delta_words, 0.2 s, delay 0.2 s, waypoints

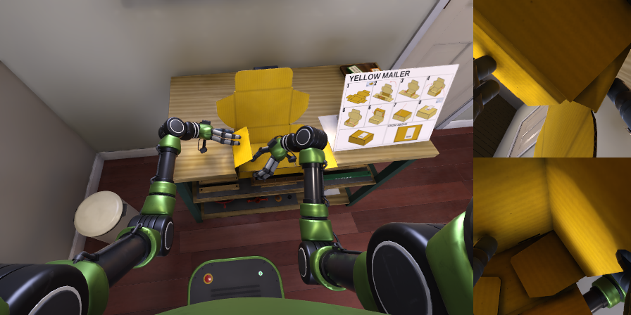R 74 720 382, -65 68 -33, 12 -34 -93, 77, tips 0 -59 146, 12 36 147, -12 34 146. L -5 676 499, 98 17 -7, -6 65 76, 95, tips 0 57 145, 12 -56 147, -12 -55 147. Base. Head -5 59. Camera 759, 0 86 51, 100 0 0

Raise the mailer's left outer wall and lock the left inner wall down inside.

R left 1 down 9 near 5 tipnear 3 tipright 1 open 2t500499501i500500500m500503501 L right 6 up 3 near 17 tipaway 0 close 1t500500500i500502500m500500500 B500500499
